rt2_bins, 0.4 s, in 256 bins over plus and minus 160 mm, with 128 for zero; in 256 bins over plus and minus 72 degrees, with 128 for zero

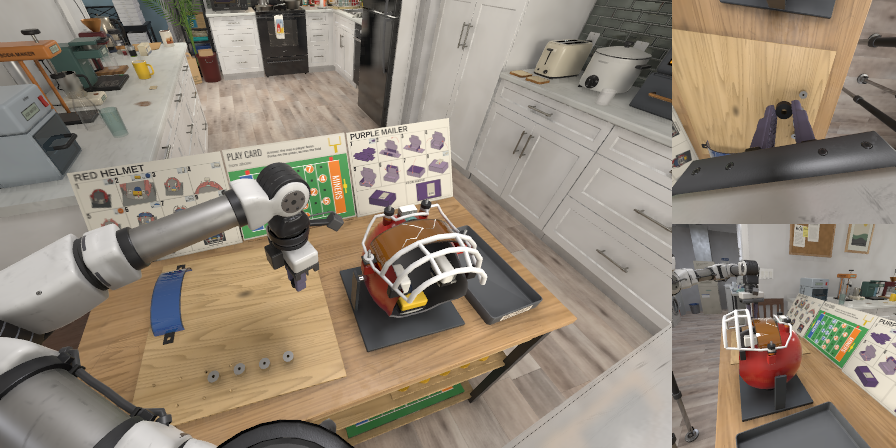R 590 -111 226, 0 0 -100, -99 -16 0, 22. Base. Head -25 43. Camera 245 -35 702, 66 -31 -68, -43 -90 0

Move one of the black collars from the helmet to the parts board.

0 142 155 48 128 128 140 255 128 128 128 128 128
